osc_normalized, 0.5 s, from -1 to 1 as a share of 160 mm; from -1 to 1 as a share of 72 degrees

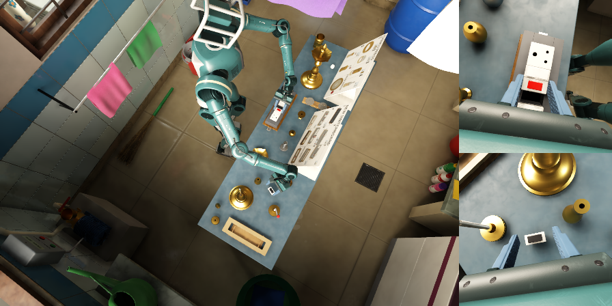R 416 -569 834, -39 -33 -86, -65 76 0, 61. L 396 -50 822, -18 -50 -85, -94 35 -1, 44. Base. Camera 323 -883 2437, -11 29 -95, 98 17 -6

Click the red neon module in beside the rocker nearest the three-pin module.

[0.000, 0.000, 0.000, 0.000, 0.000, 0.000, -0.11, -0.002, 0.005, 0.064, 0.003, -0.002, 0.000, 0.31, 0.000, 0.000, 0.000]
